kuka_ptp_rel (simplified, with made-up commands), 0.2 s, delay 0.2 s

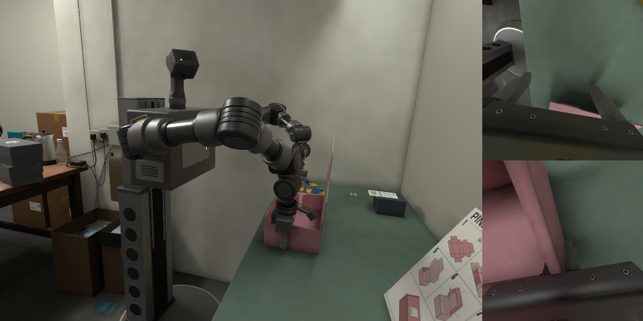R joints 105 16 -126 100 -50 11 -9, 520 -121 18, -1 11 -99, 4 -99 -11, 9. L joints 105 53 -120 109 -63 17 56, 454 341 36, -12 -23 -96, 99 1 -12, 110. Torso joints 655. Base. Camera 663 -970 493, -33 92 -23, 94 34 3

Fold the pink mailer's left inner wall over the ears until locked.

R: PTP_REL {A1 0.79, A2 -4.72, A3 -0.86, A4 -1.39, A5 -3.93, A6 0.35, A7 2.53}
R: GRIP(0.0)
L: PTP_REL {A1 1.91, A2 -0.42, A3 1.29, A4 1.26, A5 -1.58, A6 1.48, A7 2.00}
